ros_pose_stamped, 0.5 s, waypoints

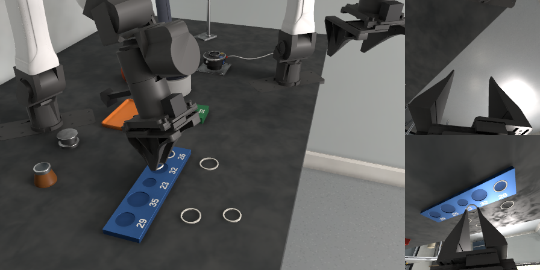R 327 -127 43, 29 19 -94, -56 83 -1, 22. L 259 294 162, -3 -1 -100, 7 100 -1, 75. Camera 832 -240 436, -78 30 -55, 36 93 0
right_pose: {position: {x: 0.3271, y: -0.1266, z: 0.0431}, orientation: {x: -0.289, y: 0.941, z: 0.048, w: 0.171}}
right_gripper: {position: 0.0218}
left_pose: {position: {x: 0.2592, y: 0.2944, z: 0.1615}, orientation: {x: -0.038, y: -0.999, z: 0.006, w: 0.013}}
left_gripper: {position: 0.0750}

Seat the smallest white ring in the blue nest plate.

right_pose: {position: {x: 0.3406, y: -0.1423, z: 0.0338}, orientation: {x: -0.251, y: 0.947, z: 0.052, w: 0.194}}
right_gripper: {position: 0.0121}
left_pose: {position: {x: 0.2594, y: 0.2942, z: 0.1616}, orientation: {x: -0.038, y: -0.999, z: 0.006, w: 0.013}}
